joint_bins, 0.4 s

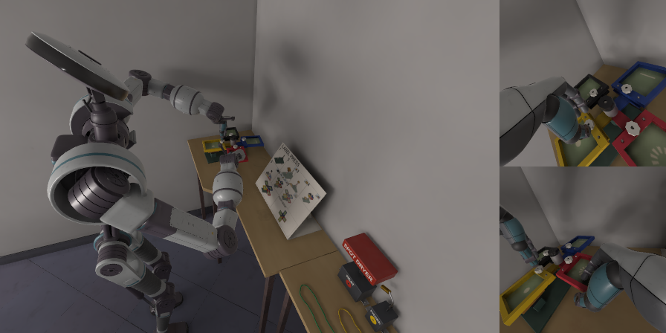R joints 50 6 -67 93 25 -46 78, 573 372 91, -17 72 -67, 97 23 0, 19, tips 22 31 153, 22 86 154, 8 54 93. L joints 92 78 -99 115 46 -88 112, 570 537 155, 0 0 -100, -37 -93 -1, 27, tips 21 -34 153, 34 -82 155, 9 -82 154. Torso joints 555. Base. Camera 200 -827 1019, 30 72 -62, 93 -36 3

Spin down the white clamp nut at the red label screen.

128 128 128 128 128 128 128 17 128 132 128 129 122 128 128 128 128 128 128 128 128 128 128 128 58 128 128 128 128 128 128 128 128 128 128 128 128 128
